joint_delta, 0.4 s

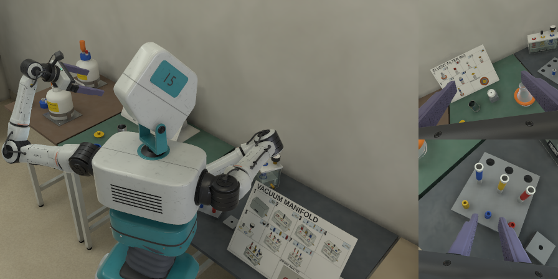R joints 91 16 -124 135 -142 82 123, 349 -59 80, 51 7 -86, 14 -99 0, 40. L joints 9 75 50 109 -73 92 -20, 410 414 506, 74 -43 -51, -59 -78 -20, 128. Torso joints 393. Base. Camera -985 -523 1416, 77 25 -59, 32 -95 2

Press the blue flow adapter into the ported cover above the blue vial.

R465499463442444457491500 L495481505512490505498500 T509 B500500500
